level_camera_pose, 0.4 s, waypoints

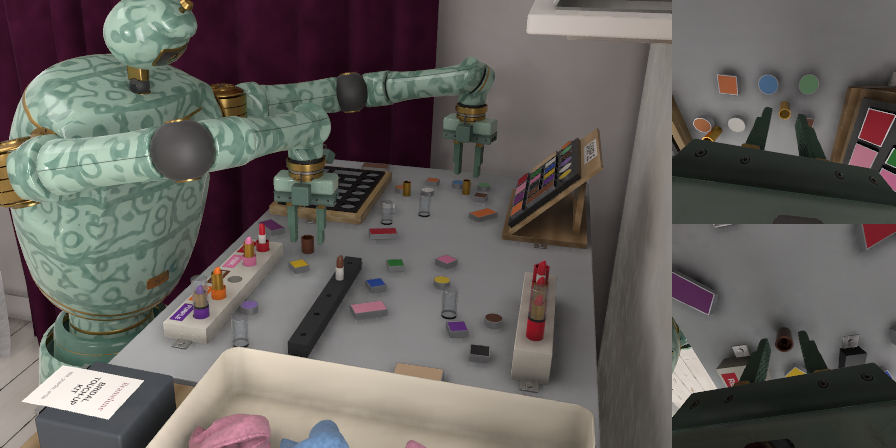R -54 557 1257, 0 100 0, 98 -1 -22, 40. L 297 534 1572, 1 100 1, 86 0 -50, 34. Base. Camera 590, 0 39 92, 100 0 0
R486639564500600500598499478040 L574633643501600501586500450034 B500500500

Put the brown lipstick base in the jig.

R486640564
